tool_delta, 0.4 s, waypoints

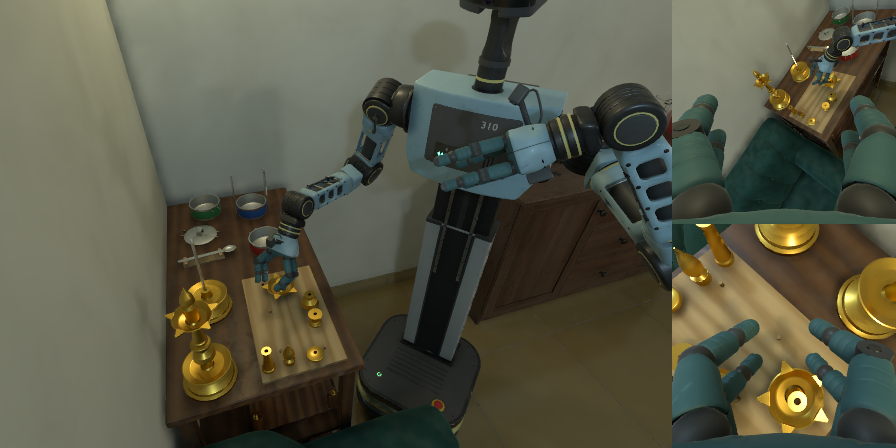R -161 758 740, -32 79 -53, -89 -5 46, 42, tips 19 -29 131, 19 30 131, -19 29 131, -19 -29 131. L 196 296 530, -81 53 26, 51 42 75, 112, tips 19 66 131, 19 -66 131, -19 -66 131, -19 66 131. Base. Camera 867, 1 60 80, 100 -2 0

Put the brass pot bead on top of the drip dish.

R472405478519481480499t500500500i500500500m500500500r500499501 L500500500500500500500 B500500500
